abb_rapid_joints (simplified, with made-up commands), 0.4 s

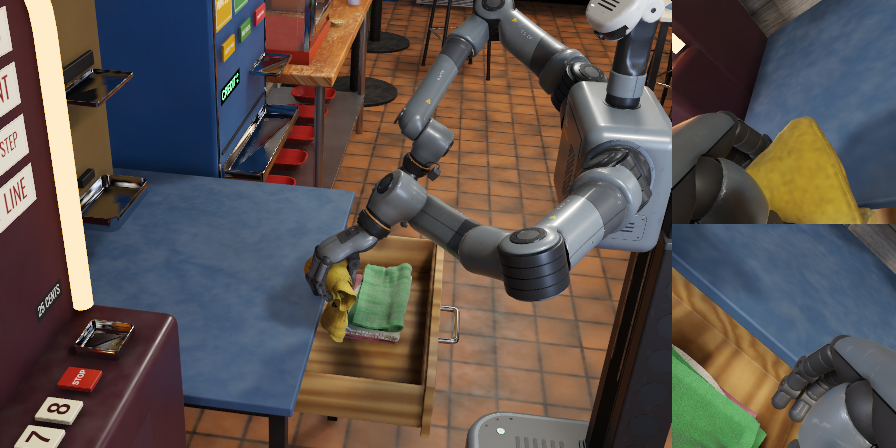R joints 105 71 -120 121 -121 45 -97, 467 -157 808, -12 -1 -99, 99 4 -12, 38, tips 17 19 123, 26 74 125, 6 74 124, -15 74 121. L joints 55 76 -70 129 36 -81 98, 552 226 867, 4 3 -100, -91 -42 -5, 26, tips 17 -27 123, 26 -69 125, 6 -70 125, -14 -65 121. Torso joints 569. Base. Camera 403 1497 1705, 10 -87 -48, -99 -14 3
T_ROB_R: MoveAbsJ [104.8,71.4,-119.5,121.3,-120.5,45.1,-96.7], v10, fine, tool0;
T_ROB_R: g_MoveTo 38.2;
T_ROB_R: Set_thumb [17.0,19.2,123.4];
T_ROB_R: Set_index [26.0,74.0,124.9];
T_ROB_R: Set_middle [5.6,73.8,124.2];
T_ROB_R: Set_ring [-15.0,73.8,120.8];
T_ROB_L: MoveAbsJ [54.9,76.0,-70.1,128.8,36.3,-80.5,98.4], v10, fine, tool0;
T_ROB_L: g_MoveTo 25.9;
T_ROB_L: Set_thumb [16.9,-27.3,123.1];
T_ROB_L: Set_index [25.5,-69.2,124.7];
T_ROB_L: Set_middle [5.6,-70.2,124.7];
T_ROB_L: Set_ring [-14.1,-64.6,121.2];
Set_torso [569.1];
Set_base [0.0,0.0,0.0];

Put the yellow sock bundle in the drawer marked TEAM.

T_ROB_R: g_MoveTo 38.1;
T_ROB_R: Set_thumb [16.9,18.9,123.5];
T_ROB_R: Set_index [26.1,74.6,125.2];
T_ROB_R: Set_ring [-14.9,73.7,121.1];
T_ROB_L: MoveAbsJ [51.6,76.3,-71.7,134.2,31.6,-81.8,101.2], v150, fine, tool0;
T_ROB_L: g_MoveTo 25.3;
T_ROB_L: Set_thumb [16.9,-28.0,123.0];
T_ROB_L: Set_index [25.6,-68.7,124.2];
T_ROB_L: Set_middle [5.6,-70.8,124.7];
T_ROB_L: Set_ring [-14.3,-64.6,121.1];
